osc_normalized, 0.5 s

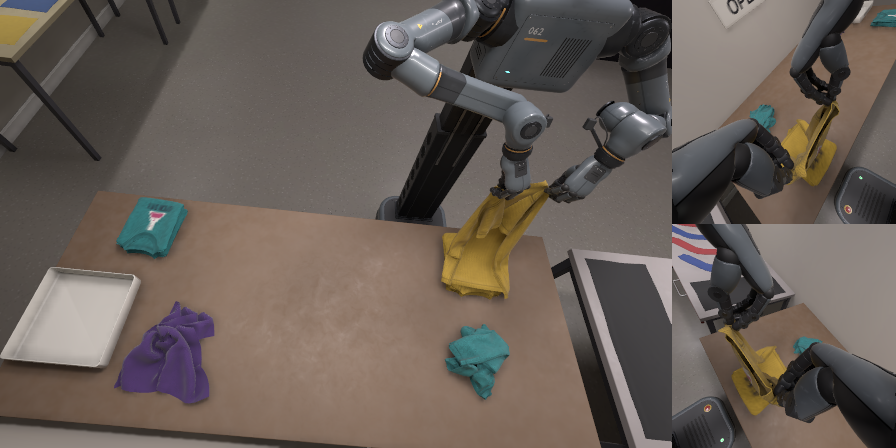R 386 -50 392, -36 1 -93, 85 41 -32, 0, tips 16 47 120, 24 53 123, 6 58 125, -13 51 121. L 383 98 395, -36 -1 -93, -84 44 32, 0, tips 16 -44 122, 24 -57 125, 6 -56 125, -13 -49 121. Base. Camera 955 -548 1085, -49 4 -87, -6 100 7

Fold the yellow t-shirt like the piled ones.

[-0.162, 0.002, -0.245, 0.002, 0.148, -0.002, 1.00, 0.000, 0.000, 0.000, 0.000, 0.000, 0.000, 0.000, 0.000, 0.000, 0.000, 0.000, 0.000, -0.160, 0.001, -0.238, 0.004, 0.150, 0.000, 1.00, 0.000, 0.000, 0.000, 0.000, 0.000, 0.000, 0.000, 0.000, 0.000, 0.000, 0.000, 0.000, 0.000, 0.000, 0.000]
